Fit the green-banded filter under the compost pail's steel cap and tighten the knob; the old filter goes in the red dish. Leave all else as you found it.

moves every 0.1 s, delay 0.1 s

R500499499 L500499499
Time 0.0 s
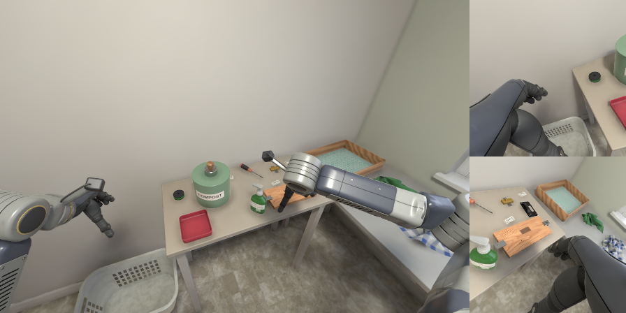C536 R546616352486599508569504572096t515488623i521606624m504606625r487607622l472604602e606572296 L414607328519597517548506412096t515512623i521394624m504394625r487393622l472396602e394615247

B504498500
B514494500
B527489500
B538484500
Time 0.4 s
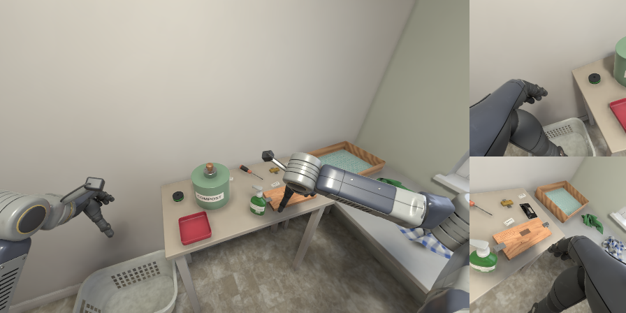C535 R546616353486599509569504572096t515488623i521606624m504606625r487607622l472604602e607572298 L414606329520596518548507412096t515512623i521394624m504394625r487393622l472396602e395616249

B545481500
B548479500
B547480500
B541483500
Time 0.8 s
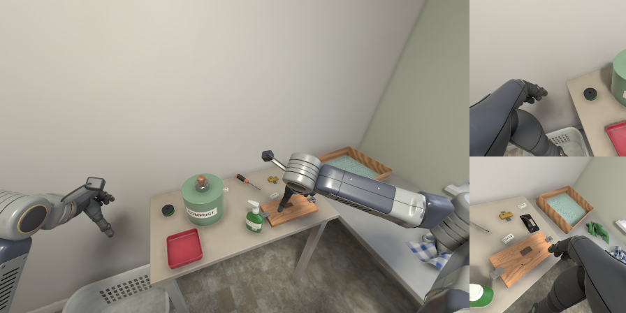C536 R546617352486599508569504572096t515488623i521606624m504606625r487607622l472604602e605572293 L414607329519597517548506412096t515512623i521394624m504394625r487393622l472396602e393615244

B531487500
R499498496 L499499496 B519492500
hold
hold
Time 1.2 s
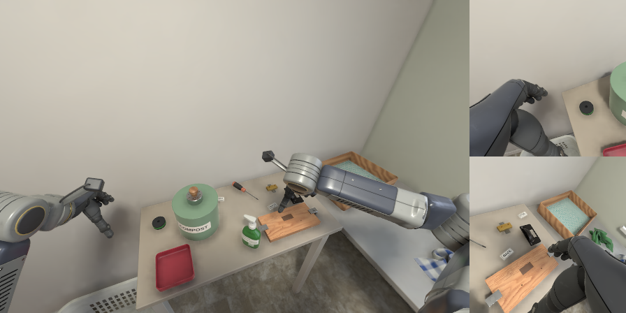C536 R546617351485599508569505572096t515488623i521606624m504606625r487607622l472604602e606572294 L414607327519597517548506412096t515512623i521394624m504394625r487393622l472396602e394615245

hold
hold
hold
hold
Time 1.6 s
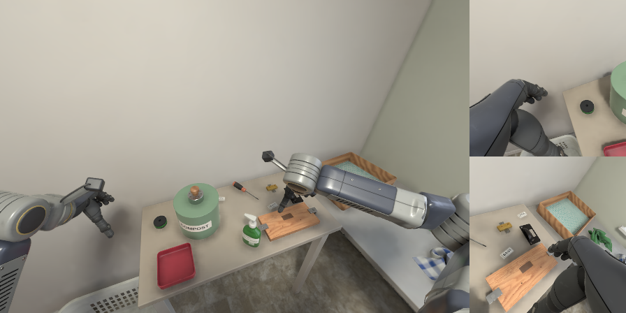C536 R546616352486599508569504572096t515488623i521606624m504606625r487607622l472604602e606572296 L414607329519597517548506412096t515512623i521394624m504394625r487393622l472396602e394615247

hold
hold
hold
hold
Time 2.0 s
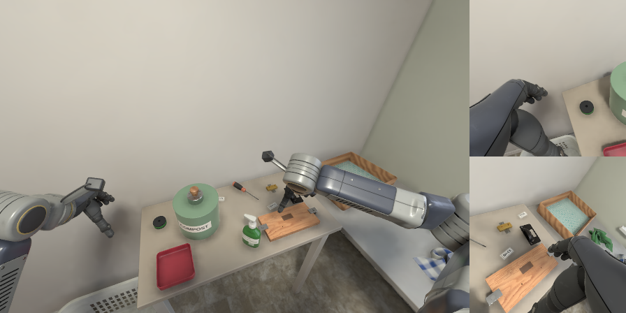C536 R546616352486599508569504572096t515488623i521606624m504606625r487607622l472604602e606572296 L414607328519597517548506412096t515512623i521394624m504394625r487393622l472396602e394615247

hold
Lr500504501
Li501500500m501500500r500524499l501512505
Li502500500m502500500r501558481l504543504
Li502500500r502559455l507562480
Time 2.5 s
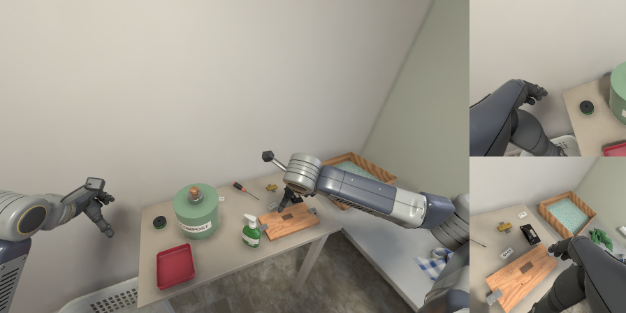C536 R546616352486599508569504572096t515488623i521606624m504606625r487607622l472604602e606572296 L414607328519597517548506412096t515512623i522395624m505394625r487410622l473404606e394615247

Lr503537450l506549456
Lr501510468l503521457
Lr501501489l500502479
Ll500500495
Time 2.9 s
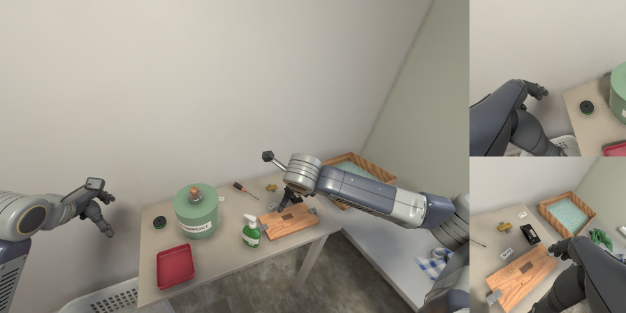C536 R546616352486599508569504572096t515488623i521606624m504606625r487607622l472604602e606572296 L414607328519597517548506412096t515512623i523394624m506394625r490460572l479462568e394615247

R498499499501499500500t500505501i500495501m500494500r500494500l500496502 L502499500500501500500t500495501i501509501m500506500r500500496l500499496
R493497498503497499500t500512501i500488501m500488500r500488500l500491505 L507499504500504501500t500488501i501515501m500512500
R487495496505494499500t500512501i500487501m500488500r500488500 L513499509500509502500t500488501i500514500m500512500
R481494495508490498500t500513500i500489500m500488500r500488500l501494503 L519499514500513503500t500487500i500511500m500512500
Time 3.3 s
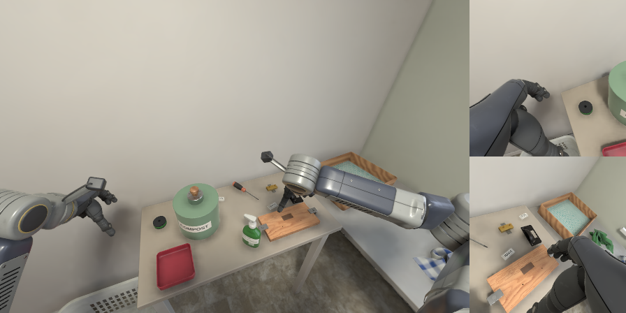C536 R545616352486599510568502574091t515494624i521599626m504600625r488600622l472600605e606572296 L416606329519597517545506411090t515507624i524404626m506400625r490460567l478461560e394615248

R476493495510488498500t500503500i500499500m500499500r500494500l501495502 L525499517500516504500t500488500i500512500m500512500
R475494495511487498500t500514500i500493500m500496500r500494500l501493502e494497506 L527498518500518504500t500487500i500511500m500512500
R474495495511487497500t500505500i500496500m500495500r500496500l500497501e493496508 L527498518499518504500t500489500i500505500m500511500
R474497494511486497500t500503500m500495500l500496501e491496508 L527498518500518504500t500496500i500503500m500505500
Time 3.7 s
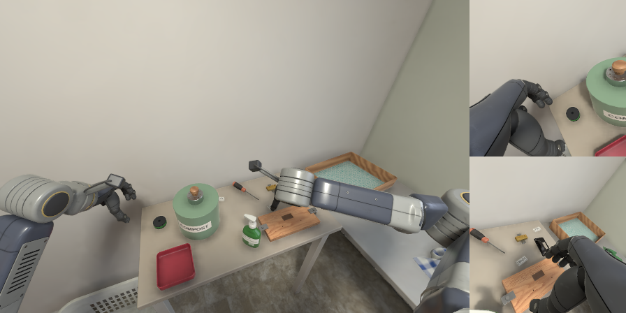C536 R535613350486597521554490583071t515505625i521590626m504592625r488589622l473591608e604571299 L426606337517598512523508403058t515491624i524419625m506416625r490460566l478461560e394612255

R474499494512486498500t500501500m500499500e491498507 L527498519500518504500t500497500m500504500
R474500494512487498500t501516499i500492500m500497500 L527498518500518504500t500497500i500503500r500499499
R474501495511487498500t500501500i500500499m500499500 L527498518500517504500t500501500i500501500m500501500r500499500
R474503495511486498500t500495500i500501500m500498500 L527498518500517504500t500499500
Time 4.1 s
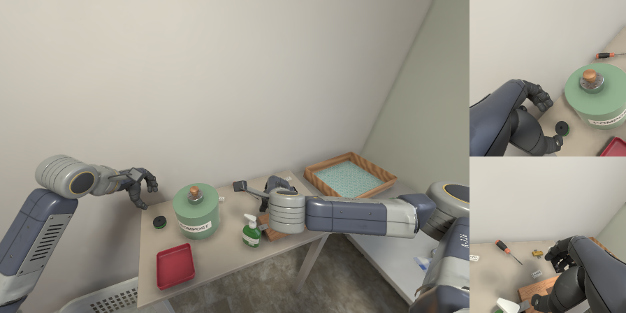C536 R522612349484592536533470590052t516517624i521582626m504586625r488586622l473588609e599570303 L439605346513599506492507401046t515484624i524423625m506423625r490460566l478461559e395604268

R474506494511486497500e490503508 L527498518500518504500e507484523
R475507494511487497500e488503508 L527498518500518504500e508483523
R474508494511487498500e489505508 L527498518500518504500e511484524
R474510494511486498500e489506507 L527498519500518503500e514485524
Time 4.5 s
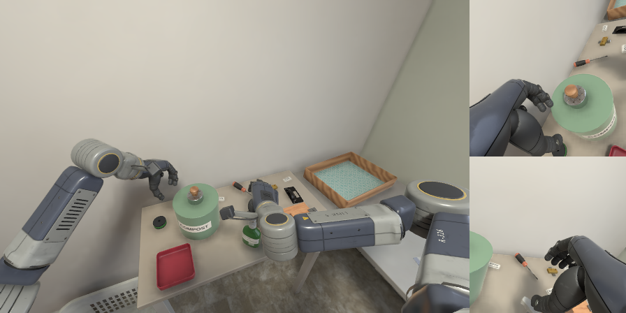C536 R512615347480586546515456589061t515509625i521586626m504585625r488586622l473588609e595572306 L449605353508600502468505405046t515484624i524423625m506422625r490459566l478461559e398599275

R475510495511486498500e487507506 L527498518500517503500
R475510495511487498500e488507507 L526498517500517504500
R475511495511487498500e487507507 L523501515500515504500
R475511495511486498500e486506506 L516507511500511502500
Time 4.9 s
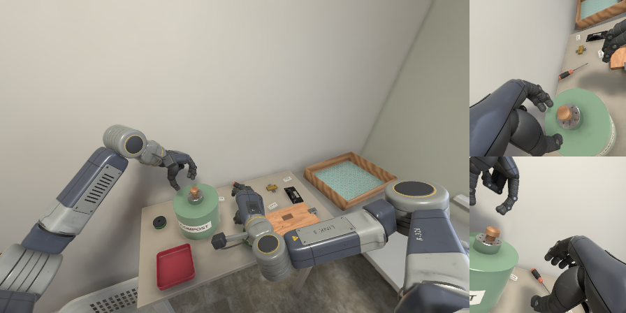C536 R500619345473579555496442581062t515509625i521586626m504585625r488586622l473588609e590575309 L460605362502600500444501417046t515484624i524423625m506422625r490459566l478461559e404592286

R475510495512486497500 L509510505500506501500
R475510495512487497500 L504507501
R474511495511487498500 L501502499501500500500
R475510496510487498500e484504506
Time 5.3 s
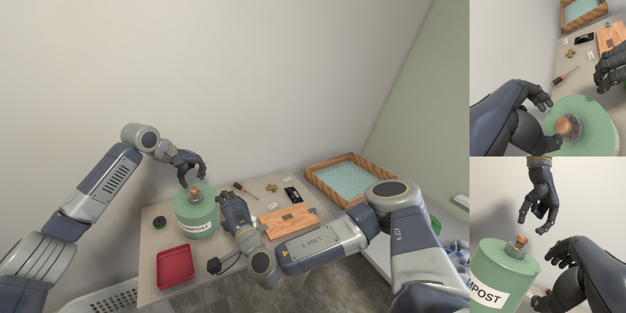C536 R487624344463569562476428565062t515509625i521586626m504585625r488586622l473588609e582579312 L465608365500600500435500424046t515484624i524423625m506422625r490459566l478461559e408591289

R479510497509488498500e485501506
R485511497507491499500e489503504
R491510497504495499500
R496505498
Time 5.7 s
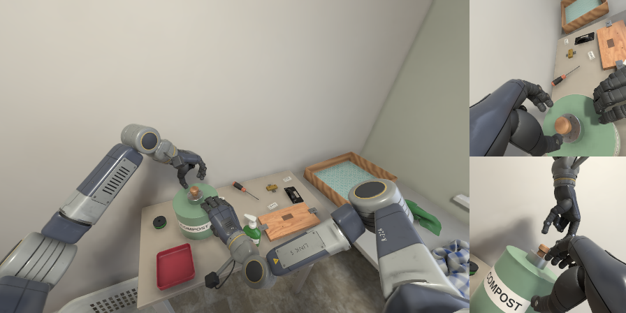C536 R479629343454562564465422551062t515509625i521586626m504585625r488586622l473588609e577580314 L465608365500600500435500424046t515484624i524423625m506422625r490459566l478461559e408591289

R499501499 L500499499
hold
hold
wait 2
L500499498
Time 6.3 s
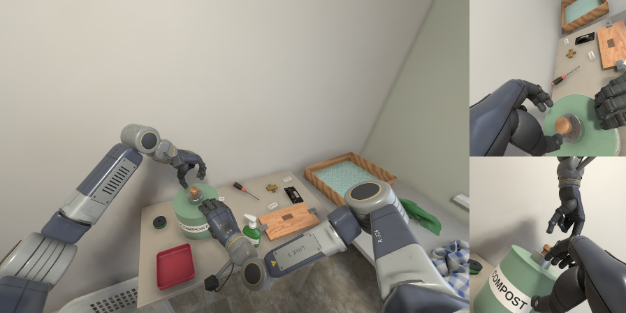C536 R478630343454562564464422550062t515509625i521586626m504585625r488586622l473588609e577581314 L465608365500600500435500424046t515484624i524423625m506422625r490459566l478461559e408591289

R501498499 L500498498
hold
L501499499
hold
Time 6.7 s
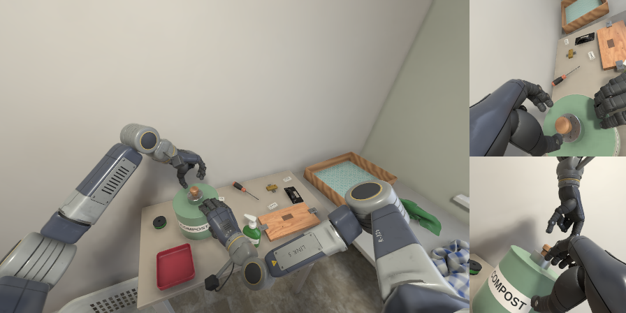C536 R478630343454562564464421550062t515509625i521586626m504585625r488586622l473588609e577580314 L465608365500600500435500424046t515484624i524423625m506422625r490459566l478461559e408591289

Lt500499500i500502500m501502500
R499503499 L500502499500503500500t500496500r500500499
R498508500501499500500 L500505498500507500500t500499500i500501500m500501500r500501500
R497510501 L500509498500511500500t500495500i500503500m500503500r500500499
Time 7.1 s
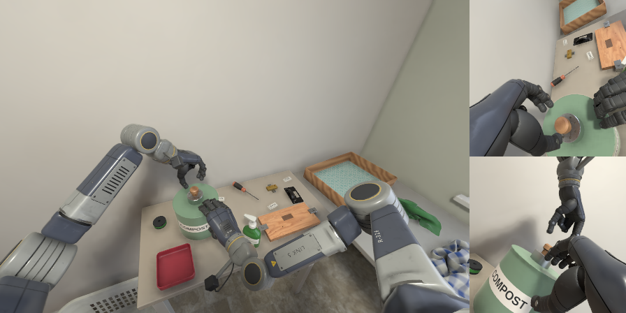C536 R478631343454562564464421550062t515509625i521586626m504585625r488586622l473588609e576582314 L465609365500600500431500427042t515481624i524425625m507424625r490460566l478461559e408592289

R498510501 L501513498500515500500t499500500i500501500m500501500r500500501
R499507500 L501515498500517500500r500499500
L500515498500517500500t500502500i500499500r500500501
R500500499 L500512498500514500500r500501500
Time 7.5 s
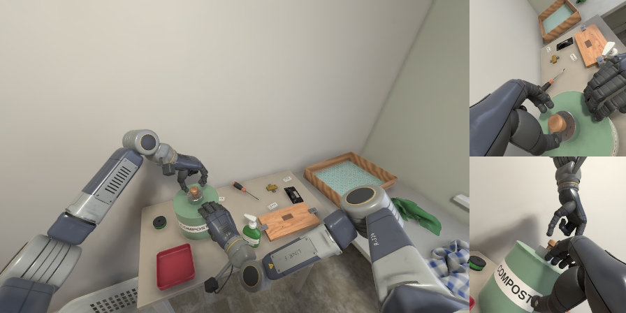C536 R477634343454561564464421549062t515509625i521586626m504585625r488586622l473588609e575584313 L465614364500600500418500443040t515481624i524426625m507425625r490459566l478461559e410593289

L500508498500510500500r500501500
L500504498500506500500
L501501499
L501500499r500499500
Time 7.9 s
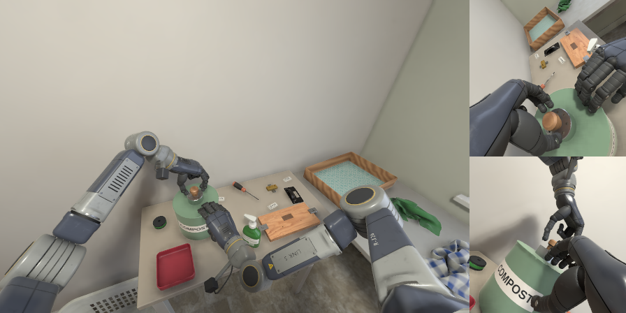C536 R477634343454561564464421550062t515509625i521586626m504585625r488586622l473588609e575584313 L465618364500600500411500455041t515482624i524425625m507425625r490460566l478461559e411594290

hold
hold
R500502499
R500505499
R500506499
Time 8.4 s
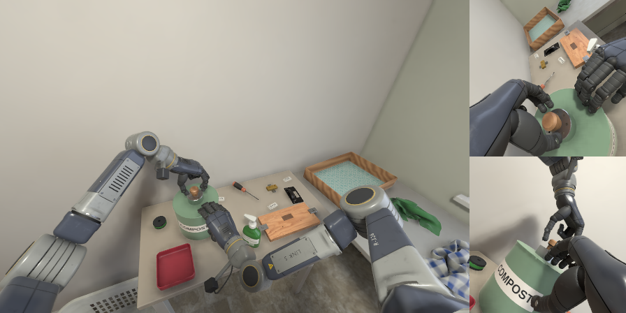C536 R477635343454561564464421550062t515509625i521586626m504585625r488586622l473588609e575584313 L465618364500600500411500455041t515482624i524425625m507425625r490460566l478461559e411594290

R500506499 L500499499
R500507499
R500506500i500497500
Rm500496500
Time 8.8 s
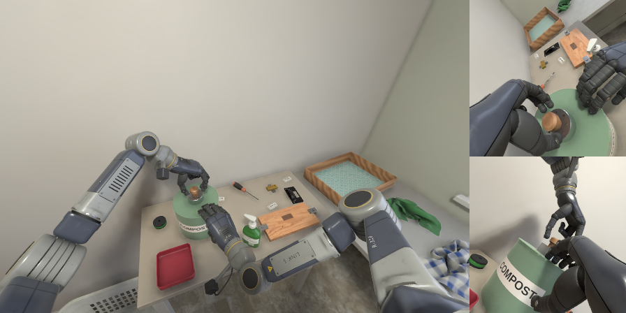C536 R477637343453561565464420549065t515509625i521588625m504588625r488586622l473588609e575586313 L465618364500600500411500455041t515482624i524425625m507425625r490460566l478461559e411594290

R500505500i500495500r500499500
Ri500494500m500495500
Rm500494500
Ri500493500m500493500r500498500 Lt500498500i500502500m500502500
R500506500i500492500 Lt500497500i500501500
R500507500i500492500m500492500 Lt500499500m500501500
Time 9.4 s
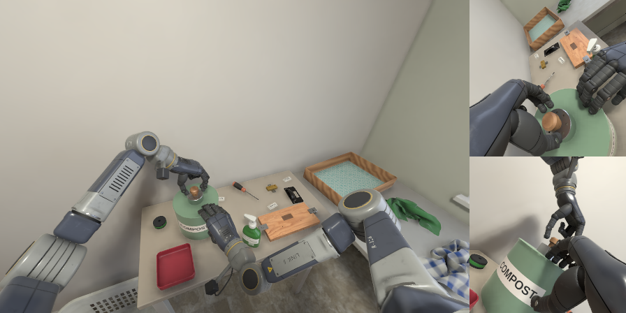C536 R477637344453560565465420548065t515508625i521588625m504588625r488586622l473588609e575587313 L465618364500600500411500455039t515480624i524426625m507427625r490460566l478461559e411594290

R500508500i500492500r500498500 L500500499500498500500t500495500i500505500m500505500
Ri500491500m500491500 L500500500500496500500t500495500m500505500
Ri500490500 L500500500500482500500i500505500m500505500
R500508500m500490500 L500500500500464500500t500495500i500505500m500504500e489509488
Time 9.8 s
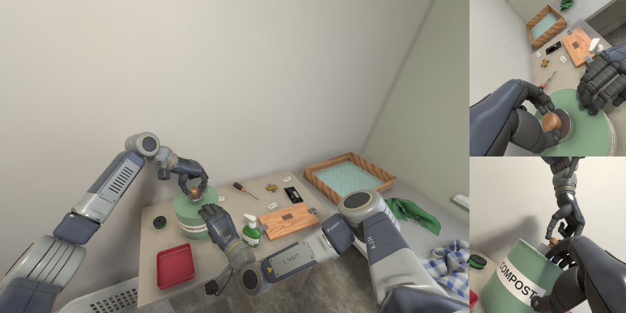C536 R477637344453559565465419548065t515508625i521588625m504588625r488586622l473588609e575587313 L465618365500600500417500444029t515476625i524431625m506432625r490460566l478461559e410595289

Ri500489500r500498500 L500500499500453500500t500498500i500501500m500501500e498516489
Rm500489500 L500499499500449500500t500492498i499503499m500504499r500500498l501500499
R500509500497500499500i500489500r500498500 L501499500500447500500t501488496i499505498m499507497r500500497l501500497
Ri500488500m500489500 L500499501500445500500t501487496i499506498r500500497
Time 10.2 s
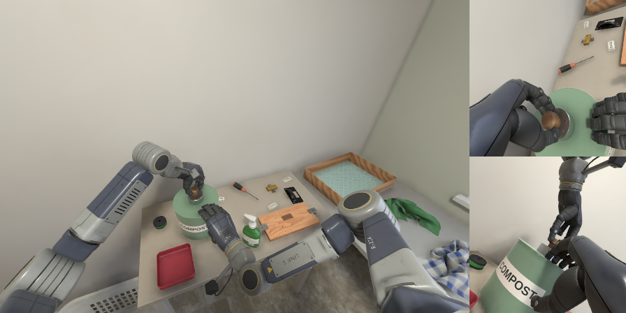C536 R477637344453559566465419547064t515508625i521587625m504588625r488586622l473588609e574587313 L465618364500600499477499403024t515472624i523434625m506432626r490460565l479461558e412601287

Rm500488499 L500499500500444500500t501488497i499507499m499509497r500500497l501500497
L499499500500444500500r500500497e531488522
Ri499488500m500487499 L499499500500444501500r500500497l500500498
Ri499487500 L499499500500445501500r500500497l500500498
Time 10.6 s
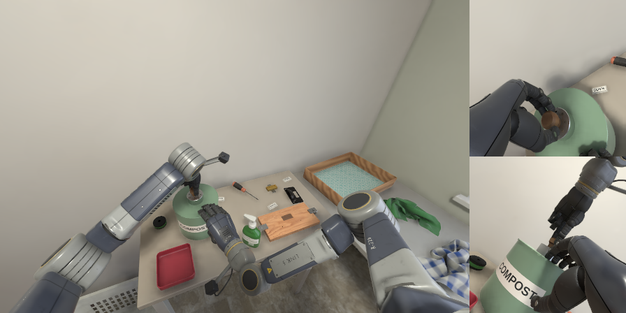C536 R476637344452559566465419547064t515508625i521587625m504587625r488586622l473588609e574587313 L465618365500600500557500418023t516472624i523434625m506433625r490460561l479460555e425597295

L500499499500453501500e539485517
Rm500487499 L500499498500466500500t499489497m500508497r500499497l500499498e526481514
R500509499i500487500m500486499 L500499498499474500500e509467513
Ri500487500 L500500498499476500500e504456514
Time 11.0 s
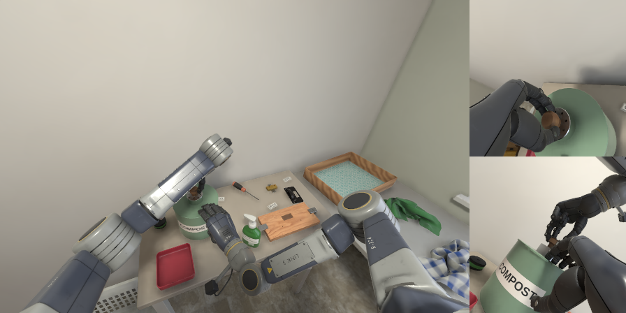C536 R477637344452558566466419547063t515508625i521586625m504586625r488585622l473588609e574587313 L465618365500600501592501461023t516471624i523434626m506432626r490459558l479460553e436588302

L499500499499474499500t499491497i500506498m500507497r499499498l500499498e509456512
L500500499499467499500t499491498e523456510
L500500498499461499500r500499499e536458508
Rm500487499r499500500 L500498499500471499500t499489497r500498499
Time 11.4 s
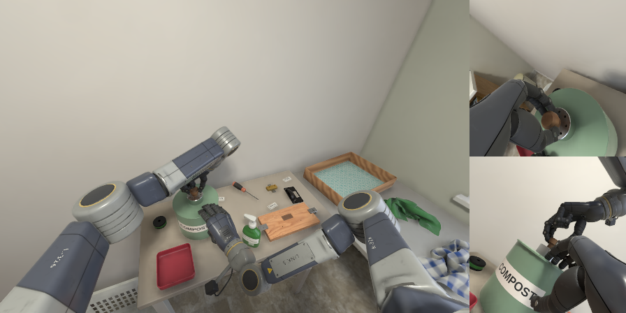C536 R477636344452558566466419547062t515508625i521585626m504586625r488585622l473588609e575587313 L465618365499600500600501501023t515472624i524434625m506433625r490458556l478459551e441573305

Rr500501500 L500498499500488499500t499488497m500508498
Le503495500
hold
hold
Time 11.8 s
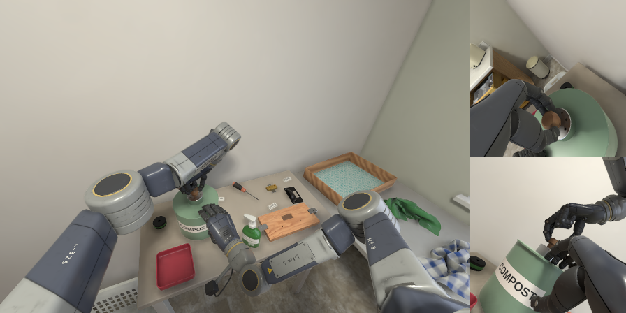C536 R477636344452558566466419547062t515508625i521585626m504586625r487586622l473588609e574587313 L465618365499600501598501520023t515472624i524435625m507433626r490457556l478459551e448567306

Ri499488499m500486498 L499500499500500500500t499489497m499507497
hold
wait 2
Lt500490498
R500509500 L500499499499502498500t500495499i499502500m500503499
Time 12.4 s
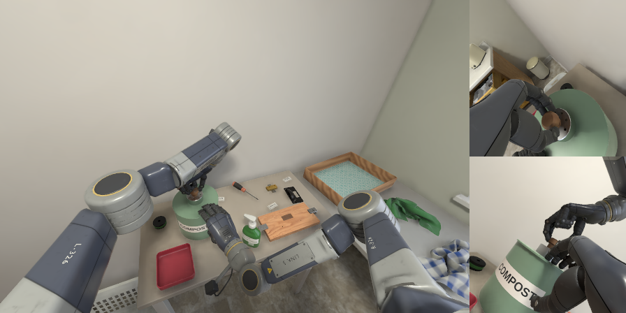C536 R476636344452558566466419547062t515508625i521585625m504586625r488586622l473588609e574587313 L465618365498600501598502520023t515472624i524435625m506433625r490457556l478459551e448567306

L501499499499507498500t500501500i500499500m500499500
Ri500489500 L501499499499521498500t500501500i500498500m500498500
R500510499 L500500499499535499500t499503500i500498500m500497500
L499501499499545499500t499503500i500498500m500497500e453497494
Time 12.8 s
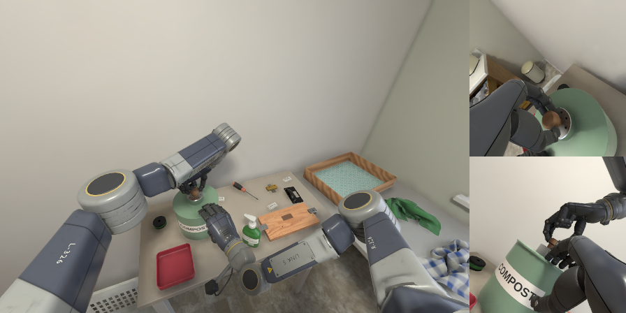C536 R476636344452558566466419547061t515508625i521584625m504585625r488586622l473588609e574587313 L465617365499600501600501505026t516473624i524432625m506431626r490457556l478459551e443567306

L499501500500551500500
Ri500489500 L499500500500554500500t500502500i500498500r500501502l500501501e447494486
L499500499499555500500i500498500r500502506l500502505
L500500499499555500500r500501505l500501504e449499477
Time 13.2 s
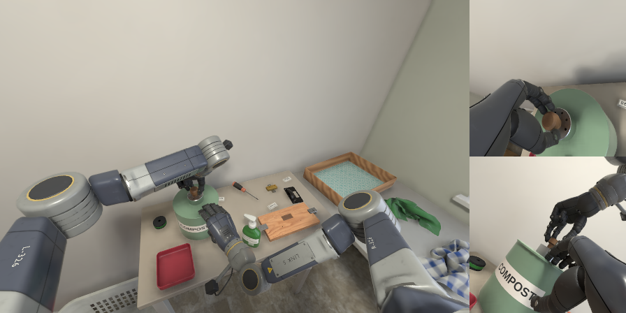C536 R477636344452558566466419547062t515508625i521585625m504585625r488586622l473588609e575587313 L465618365500600500577501436032t515476624i524430625m506428626r490457556l478459551e422565302

L500500499500555499500t500501500r500501502
Ri500490500 L500500499500552499500r500502504l501501503e461505475
L500500500500547499500r500501505e471501479
L500500500500544499500l501501503
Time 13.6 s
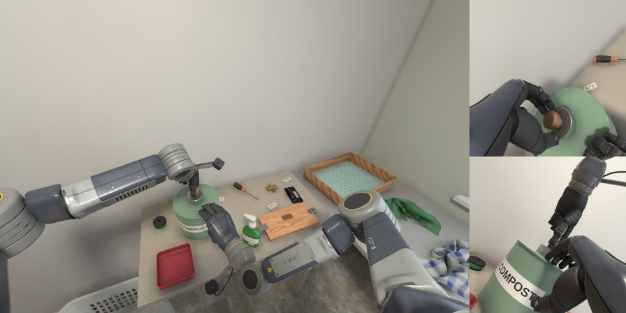C536 R477636344452558566466419547062t515508625i521585626m504586625r488586622l473588609e575587313 L465618364499600500506500400034t515477624i524429625m506428626r490459561l478460555e403566292

Ri500490499 L500500500500542499500r500500502e487510489
L500500501500540499500r500500501l500500502
L500499501500539499500
L500500500500540500500
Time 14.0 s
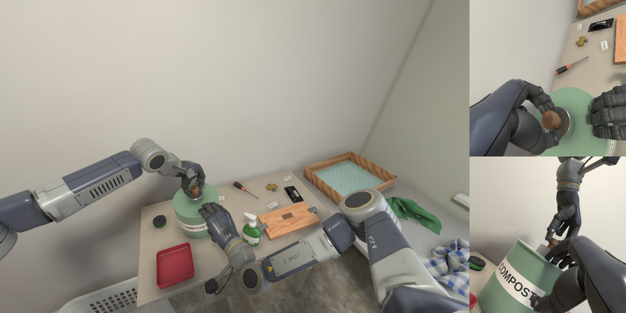C536 R477635344452559566466419547062t515508625i521585625m504586625r488586622l473588609e575586314 L465616364500600500440500420034t515477624i524429625m506428626r490460566l479461559e397570287

L500501500500538500500t500497500i499505500m500505499e515513510
Ri500490500 L500500500500522500500t500496500m500506499
L500500500500503500500t500496500i500505500
L500501499500482500500t500501500i500501500m500499500
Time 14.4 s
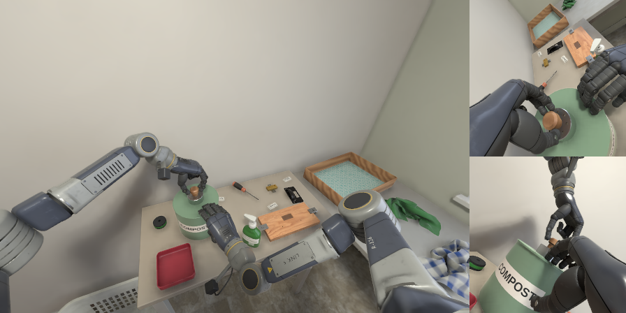C536 R477636344453558566466419547062t515508625i521585625m504586625r488586622l473588609e575587313 L465618364500600500413500451027t515475624i523433626m506433625r490460566l478461559e400575289

Ri500490500m500486499 L499501500500466501500t501495499i500502499m500501499r500500499l500500499
L499500500500461500500t501490498i499505499m500504499r500500497l501500498e490479494
L500499500501461500500t501487497i499507498m500507498l501499497e497483499
L500499500501460500500r500500497
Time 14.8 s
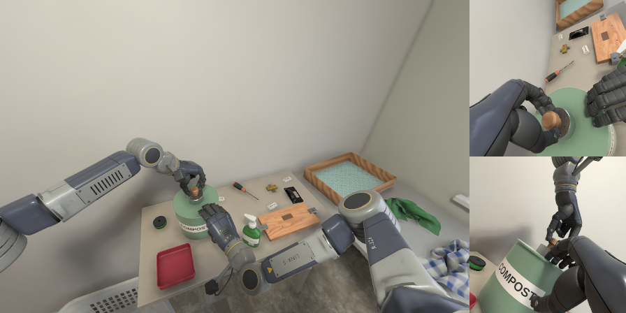C536 R477636344453559566466419547062t515508625i521585625m504586625r488586622l473588609e575587313 L465618364500600500439500421025t515473624i524434625m506432625r490460565l478461559e397570287

L501500500500458499500t501488497i499508498m500508498r500500497l501499497
L501499500500456500500r500500497e519486516
L501499500500454500500r500500497l500500498
Rm500485498 L500499500500450500500r500500497l500500498e536490524
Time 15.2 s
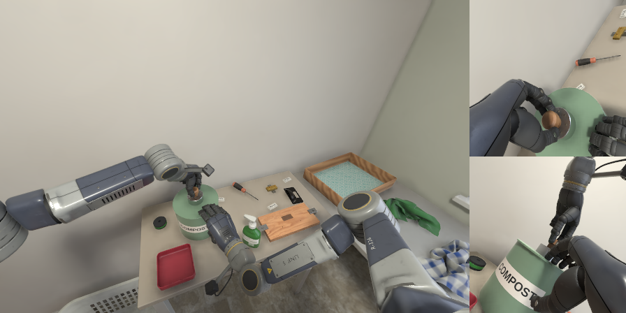C536 R477637344453558566466419547062t515508625i521585625m504586626r488586622l473588609e575587313 L465618364500600500497500400023t515472624i524435625m507433625r490460561l479460555e401565290

L500499500500446500500
L500499500500444500500t502489497i499506498m499506497r500499498l500499498e549499524
L500499500500444500500m499506498r500499498
L500499499499444500500t502490498i499505499m500505498
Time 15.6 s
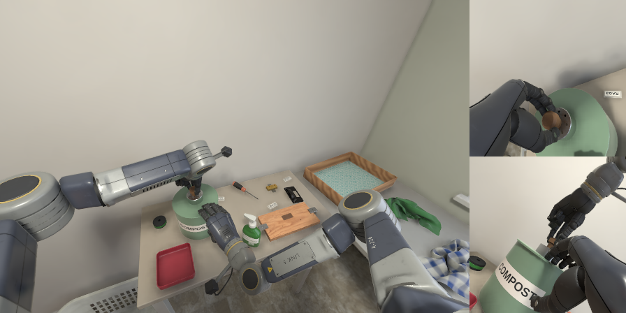C536 R477636344452559566466419547062t515508625i521585625m504586626r488586622l473588609e575587313 L465617364500600501568500427023t515473624i524435625m506434625r490460558l479460553e418562300

L501499499499446500500t502488497i499505499m500505498r499499499l500499499e555506512
L501499499500451500500i499506499m500506498
L501499498500459500500t501492498i499505499m500504499r500499499
L500500498500478500500t500498500i500502500m500502500r501500500
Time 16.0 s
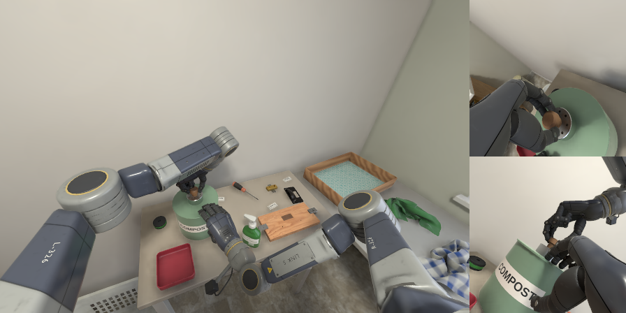C536 R477636344453558566466419547062t515508625i521585625m504586625r488586622l473588609e575587313 L465618364500600500600500506023t516472624i524434626m506433625r490458557l478458551e445566306

L500500499500500500500t499501500i500499500m500499500l500501501
Rm500485498 L499500499500523500500t499503500i500498500m500498500e476496500
Rm500485497 L499500500500539500500t499504499i500497499m500497499
L499500500500548499500t500504500m500497500
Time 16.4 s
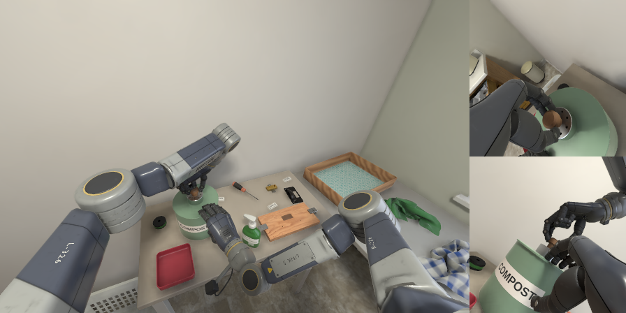C536 R477636344452558566466419547062t515508625i521585625m504586625r488586622l473588609e574587313 L465618364499600500600501496028t515475624i524432626m506432625r491458557l478459552e437565306

L499500500499553499500t500502500m500498500e447493488
L499500499499555500500i499498500r500502502l501500502
L499501499500555500500r499501506l500500503e449496480
L500501499500555500500l500501503
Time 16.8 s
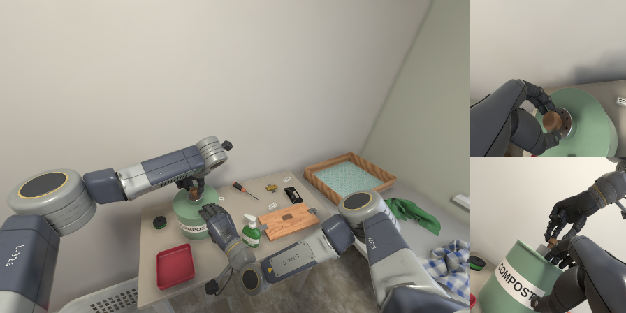C536 R477637344452558566466419547062t515508625i521585625m504585625r488586622l473588609e575587313 L465618364500600500574500433033t515477624i524430625m506429625r491459557l478459552e420563301

Ri499491500m500485498e500501500 L500500500500554500500r500500503l501502503e456502474
L500499500500550499500r500500502l501502503
Re500501500 L500499500500546499500r500500502l501501503e472503479
Ri500491500 L500500501500544499500m500499500r500500502
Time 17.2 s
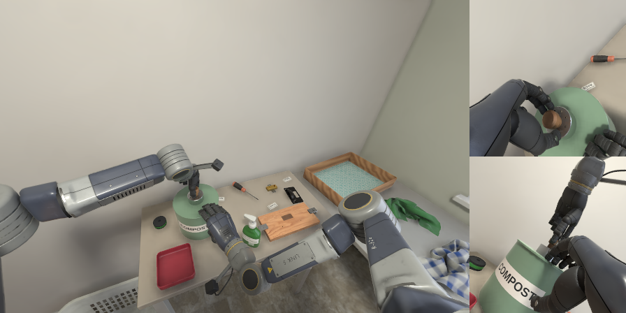C536 R477636344452558566465419547062t515508625i520585625m503585625r488586622l473588609e575587313 L465618364499600500494500400033t515477624i524429625m506429625r490460563l479462557e399564289

Rm501485498 L499500501500541499500r500500502
L499500501500539499500r500500502l500499501e495517495
L500500501500540500500
Ri500491500 L500500500500541500500
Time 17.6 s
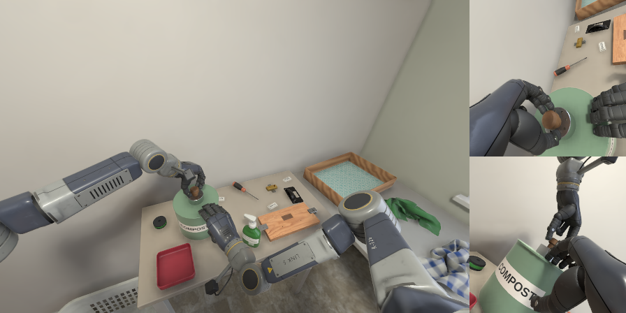C536 R477636344453558566466419547062t515508625i521585625m504586625r488586622l473588609e575587313 L465618364500600500443500418034t515477624i524429625m506428625r490460565l479461559e396568286

L501501500500536500500t500496500i500504500m500505500
hold
Ri500491500 L500500499500498500500i500504500m500505500
L499500499500478500500t500499500i500499500m500500499e488490491
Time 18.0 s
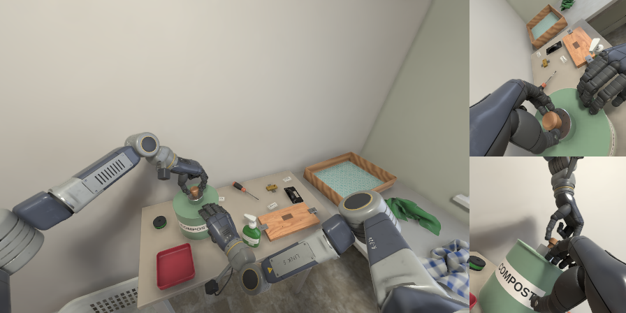C536 R477636344453558566466419547062t515508625i521585625m504586625r488586622l473588609e575587313 L465618364500600500412500452028t515475624i524432625m506432625r490460566l479461559e401575289

L499500500500465500500t500495499i500501500m500502499r500500499l500500499
L500500500500460500500t501490498i500504499m500505498r500500497l500500497
L501500500500460500500t501488497i499506498m500506498
L501499500500460500500r500500497l501499497
